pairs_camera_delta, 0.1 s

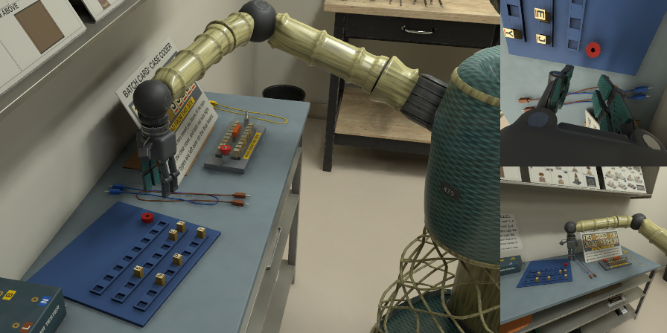R -220 43 1548, 0 85 53, -85 -28 45, 45. Base. Camera 939, 1 -85 -52

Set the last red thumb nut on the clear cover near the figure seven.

position x=-17 y=+21 z=-16 rotation rx=-0.5 ry=-5.8 rz=-3.3 | base forward=+0 left=+0 turn_left=+0.0
